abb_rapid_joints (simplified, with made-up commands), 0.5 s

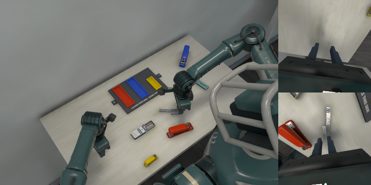R joints 103 25 -112 111 -85 73 20, 384 -73 41, 0 -5 -100, 90 -44 2, 18. L joints 117 64 -124 112 -84 79 -47, 414 320 81, -1 3 -100, -100 1 1, 39. Torso joints 258. Base. Camera -68 467 1124, 47 -34 -81, -59 -81 -1
T_ROB_R: MoveAbsJ [102.6,24.7,-112.1,111.4,-85.2,73.3,19.9], v10, fine, tool0;
T_ROB_R: g_MoveTo 18.2;
T_ROB_L: MoveAbsJ [117.0,64.1,-123.5,111.9,-83.7,79.2,-46.6], v10, fine, tool0;
T_ROB_L: g_MoveTo 38.7;
Set_torso [257.5];
Set_base [0.0,0.0,0.0];

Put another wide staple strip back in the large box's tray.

T_ROB_R: MoveAbsJ [103.7,31.7,-114.0,116.5,-86.8,70.0,23.5], v60, fine, tool0;
Set_base [0.2,0.0,0.0];
